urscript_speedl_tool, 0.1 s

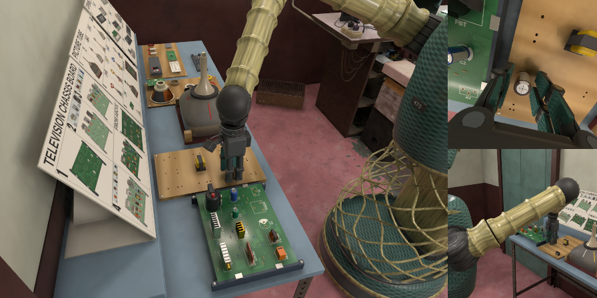R 33 627 631, 1 100 0, -26 0 97, 38. Camera 658, 1 65 76, 100 -2 0

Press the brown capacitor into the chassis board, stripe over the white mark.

speedl(in_tool([-0.001, 0.004, -0.004, 0.00, 0.00, 0.00]), a=5)
rq_move(254)
